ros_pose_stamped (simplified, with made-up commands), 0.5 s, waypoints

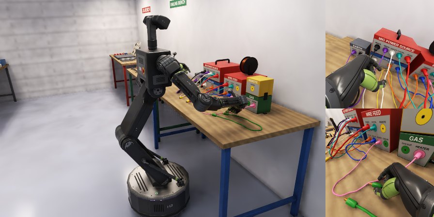R 476 -246 828, -33 59 -74, 88 48 -1, 13, tips 15 27 124, 16 67 125, 6 43 75, -10 40 66, -21 39 60. L 461 352 1017, 42 -66 -62, -85 -53 -1, 19, tips 15 -23 124, 15 -70 126, 6 -43 74, -10 -40 66, -21 -39 60. Base. Camera -497 -1579 1457, 32 88 -34, 93 -36 -5
right_pose: {position: {x: 0.4764, y: -0.2464, z: 0.8279}, orientation: {x: -0.478, y: -0.801, z: -0.180, w: 0.314}}
right_gripper: {position: 0.0129}
right_thumb: {thumb_x: 0.0151, thumb_y: 0.0271, thumb_z: 0.1243}
right_index: {index_x: 0.0157, index_y: 0.0667, index_z: 0.1254}
right_middle: {middle_x: 0.0063, middle_y: 0.0433, middle_z: 0.0746}
right_ring: {ring_x: -0.0098, ring_y: 0.0400, ring_z: 0.0663}
right_little: {little_x: -0.0215, little_y: 0.0389, little_z: 0.0599}
left_pose: {position: {x: 0.4613, y: 0.3517, z: 1.0168}, orientation: {x: 0.789, y: -0.436, z: 0.381, w: 0.207}}
left_gripper: {position: 0.0185}
left_thumb: {thumb_x: 0.0152, thumb_y: -0.0231, thumb_z: 0.1245}
left_index: {index_x: 0.0152, index_y: -0.0697, index_z: 0.1256}
left_middle: {middle_x: 0.0063, middle_y: -0.0434, middle_z: 0.0741}
left_ring: {ring_x: -0.0099, ring_y: -0.0400, ring_z: 0.0660}
left_little: {little_x: -0.0213, little_y: -0.0388, little_z: 0.0597}
base: {forward: 0.0000, left: 0.0000, turn_left: 0.000}

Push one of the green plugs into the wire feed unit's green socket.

right_pose: {position: {x: 0.4752, y: -0.2438, z: 0.8151}, orientation: {x: -0.478, y: -0.800, z: -0.180, w: 0.314}}
right_gripper: {position: 0.0133}
right_thumb: {thumb_x: 0.0152, thumb_y: 0.0266, thumb_z: 0.1244}
right_index: {index_x: 0.0155, index_y: 0.0671, index_z: 0.1254}
right_middle: {middle_x: 0.0062, middle_y: 0.0433, middle_z: 0.0746}
right_ring: {ring_x: -0.0098, ring_y: 0.0400, ring_z: 0.0667}
right_little: {little_x: -0.0213, little_y: 0.0389, little_z: 0.0600}
left_pose: {position: {x: 0.4615, y: 0.3517, z: 1.0167}, orientation: {x: 0.789, y: -0.436, z: 0.381, w: 0.207}}
left_gripper: {position: 0.0183}
left_thumb: {thumb_x: 0.0150, thumb_y: -0.0234, thumb_z: 0.1246}
left_index: {index_x: 0.0150, index_y: -0.0700, index_z: 0.1257}
left_middle: {middle_x: 0.0062, middle_y: -0.0432, middle_z: 0.0734}
left_ring: {ring_x: -0.0099, ring_y: -0.0400, ring_z: 0.0661}
left_little: {little_x: -0.0211, little_y: -0.0388, little_z: 0.0598}
base: {forward: 0.0000, left: -0.0001, turn_left: 0.000}
